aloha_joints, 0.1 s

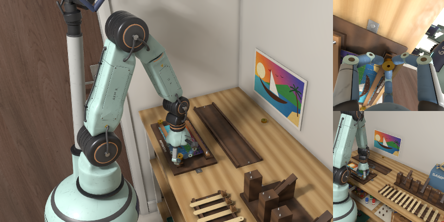R joints -15 9 142 -11 22 -149, 247 70 822, -4 -3 -100, -99 10 3, 22, tips 0 -20 131, 16 8 132, -17 9 132. Torso joints 201. Base. Camera -3 -901 1691, 19 82 -54, 95 -28 -10
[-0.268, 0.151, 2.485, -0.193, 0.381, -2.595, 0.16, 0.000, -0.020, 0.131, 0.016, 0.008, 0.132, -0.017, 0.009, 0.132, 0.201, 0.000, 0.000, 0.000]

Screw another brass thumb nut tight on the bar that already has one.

[-0.268, 0.159, 2.486, -0.199, 0.371, -2.589, 0.05, 0.000, -0.019, 0.131, 0.012, 0.007, 0.130, -0.013, 0.008, 0.130, 0.201, 0.000, 0.000, 0.000]
